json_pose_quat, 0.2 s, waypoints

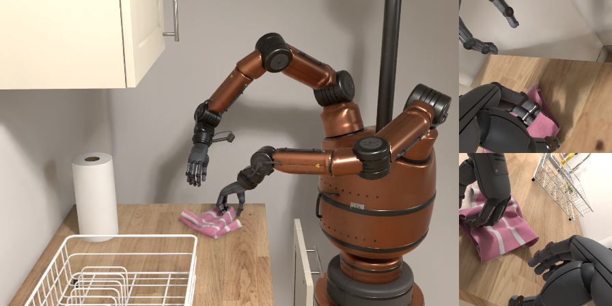R 532 -307 994, 6 5 -100, 88 47 7, 40, tips 13 13 105, 18 66 105, 3 66 105, -10 66 102. L 524 -172 927, 1 -1 -100, -41 91 -2, 23, tips 13 -20 105, 18 -56 106, 3 -56 106, -10 -57 102. Camera 1668 1024 1694, -65 -68 -33, -72 69 -1
{"right": {"position": [0.532, -0.307, 0.994], "rotation": [0.014, 0.516, 0.856, 0.035], "gripper": 0.040, "thumb": [0.013, 0.013, 0.105], "index": [0.018, 0.066, 0.105], "middle": [0.003, 0.066, 0.105], "ring": [-0.010, 0.066, 0.102]}, "left": {"position": [0.524, -0.172, 0.927], "rotation": [0.002, -0.209, 0.978, -0.007], "gripper": 0.023, "thumb": [0.013, -0.020, 0.105], "index": [0.018, -0.056, 0.106], "middle": [0.003, -0.056, 0.106], "ring": [-0.010, -0.057, 0.102]}}

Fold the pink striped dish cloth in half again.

{"right": {"ring": [-0.010, 0.065, 0.102]}, "left": {"gripper": 0.012, "thumb": [0.013, -0.027, 0.105], "index": [0.018, -0.050, 0.106], "middle": [0.003, -0.050, 0.106], "ring": [-0.010, -0.052, 0.102]}}
